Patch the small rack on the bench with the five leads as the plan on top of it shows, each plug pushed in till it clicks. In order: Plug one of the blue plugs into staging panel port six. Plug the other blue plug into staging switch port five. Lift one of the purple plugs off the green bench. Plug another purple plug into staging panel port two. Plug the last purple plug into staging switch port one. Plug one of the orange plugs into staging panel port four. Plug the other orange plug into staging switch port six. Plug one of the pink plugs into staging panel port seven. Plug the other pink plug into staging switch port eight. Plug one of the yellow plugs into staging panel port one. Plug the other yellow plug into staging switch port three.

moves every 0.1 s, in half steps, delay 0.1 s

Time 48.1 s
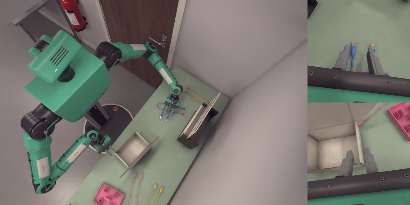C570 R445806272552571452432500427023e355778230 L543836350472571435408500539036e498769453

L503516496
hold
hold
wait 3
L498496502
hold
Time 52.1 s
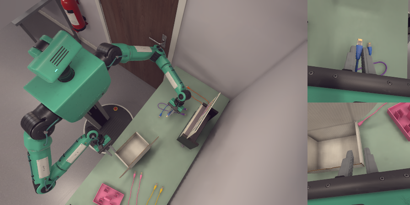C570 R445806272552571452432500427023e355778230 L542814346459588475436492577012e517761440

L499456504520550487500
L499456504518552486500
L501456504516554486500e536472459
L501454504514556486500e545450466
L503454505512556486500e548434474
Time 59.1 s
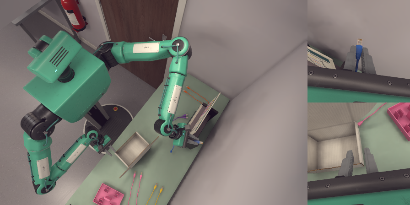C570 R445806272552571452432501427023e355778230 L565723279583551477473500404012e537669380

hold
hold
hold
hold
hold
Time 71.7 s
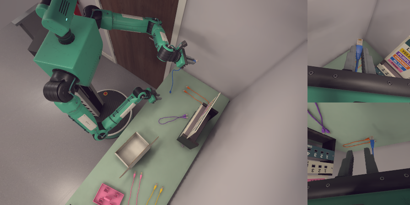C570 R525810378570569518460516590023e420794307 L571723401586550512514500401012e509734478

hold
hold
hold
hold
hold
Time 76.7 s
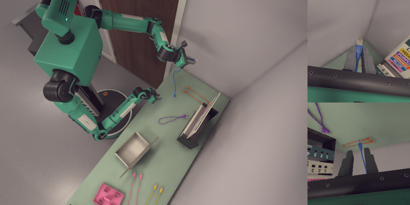C570 R525810378570569518460516590023e420794307 L571723401586550512514500401012e509734478

hold
hold
hold
hold
hold
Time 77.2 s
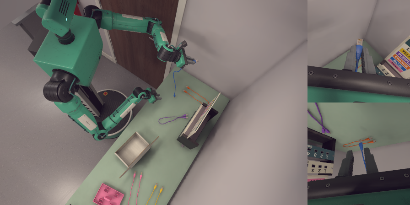C570 R525810378570569518460516590023e420794307 L571723401586550512514500401012e509734478

hold
R518510504500496500517
R537522511498492498500
R544526514498490498500
R546526515498490500500
R544522514498492500500
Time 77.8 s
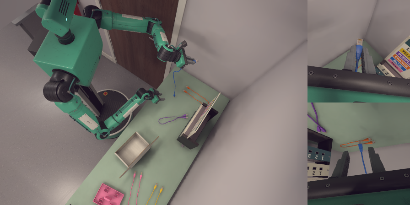C570 R535816380569569522454518587040e426792309 L571723401586550512514500401012e509734478

R540520514498492498500
R534518515500494498500
R533516513500496500500
R531514512
R529510512
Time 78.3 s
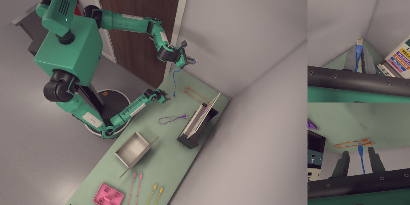C570 R545821384568569525450518585040e434790313 L571723401586550512514500401012e509734478

R523508511
R519504511
R509502505
hold
hold
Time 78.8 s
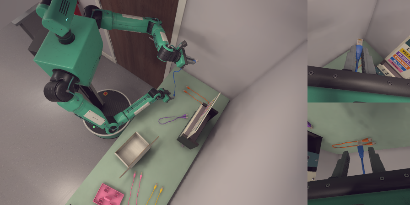C570 R550824386568569525450518585040e438789317 L571723401586550512514500401012e509734478

hold
hold
R507502505500502498500
R515506510
R516508512502502498500
R516508512502504498500
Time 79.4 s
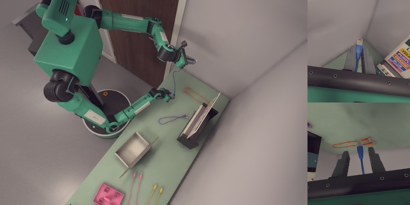C570 R553825388569568525452518586040e439789320 L571723401586550512514500401012e509734478

R515506510
R511504508
hold
hold
R498498498500500500460
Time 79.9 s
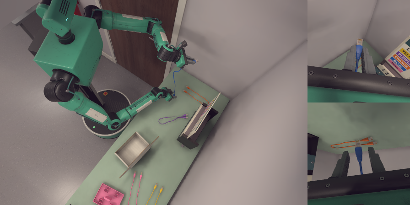C570 R556827390570567524453518586040e441788323 L571723401586550512514500401012e509734478

hold
R498498500
hold
hold
hold
R498490484492496501500
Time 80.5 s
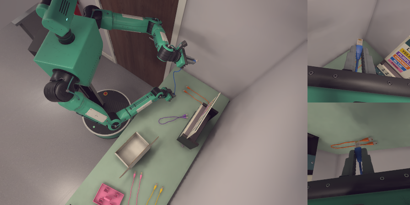C570 R556827390570568524453518586012e441788323 L571723401586550512514500401012e509734478

R500484468482490501500
R502482460471480504500
R498484455461474505500 L496502497
R498484455453470506500 L495520495500504502500
R500488454449468507500 L493540491501508504500
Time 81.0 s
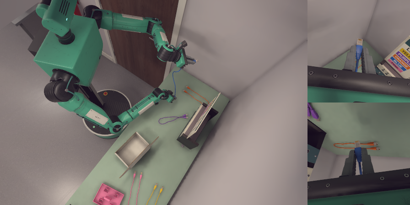C570 R556823380564575516439537570012e448780313 L571724401586550511513500401012e508735478

R500488456447468507500 L493560489501514504500
R500490456447468507500 L492578483501520506500
R500492460451470507500 L493592481501526510500
R501492462453470508500 L493598477502530512500
R501494462453472506500e534458491 L495600477502532512500
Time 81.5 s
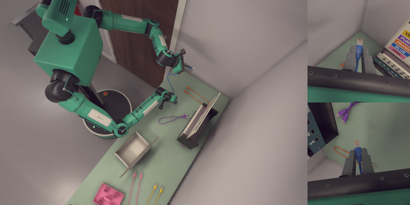C570 R557821368557582495421556524012e458769307 L570745396583556497495502400012e503745484

R501496462455472506500e529462494 L497596477502532512500
R501498464457472506500 L499590480502530512500
R500498468459474506500 L501584480500528512500
R500500468459476504500 L501578480501524510500
R502502470461476505500 L502570484501520508500
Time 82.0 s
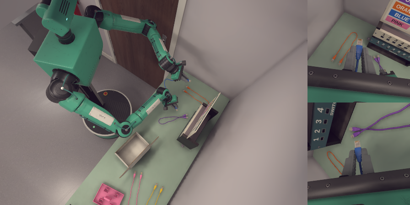C570 R558821358556579475417552479012e464761305 L570771390572566476467502405012e498751490

R500504470463478505500 L504560486501518506500
R502504472465478503500 L504556486501516506500
R502506474467478504500 L504548488501514504500
R502506474467480504500 L503542490501510504500
R501506476469482504500 L503536490499508504500e496514487
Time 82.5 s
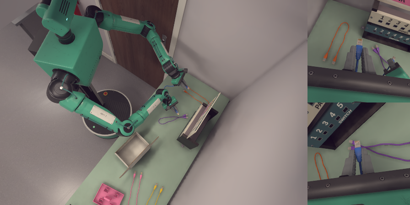C570 R559823350560570461424533443012e466757305 L572788387563570467453501412012e497754489

R499508478471482504500 L503528492500506502500
R499508478471484504500 L501514496
R501508476473484502500
R503508478475484503500
R501508478477486503500
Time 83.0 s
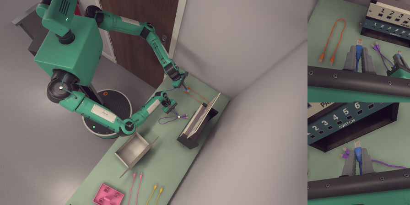C570 R560826344564561453434512426012e467755305 L573792386561571465450500413012e496756488

R503506478480486501500
R505506477482488501500
R509506477488494502500
R513508478496498501500
R515504478
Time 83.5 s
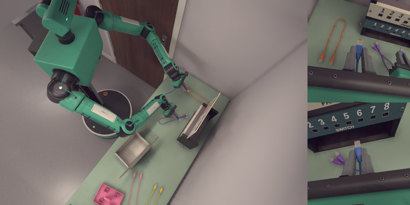C570 R562828338567555451441500420012e468755305 L573792386561571465450500413012e496756488

R515502480
R514500484e507494507
R514498488
hold
hold
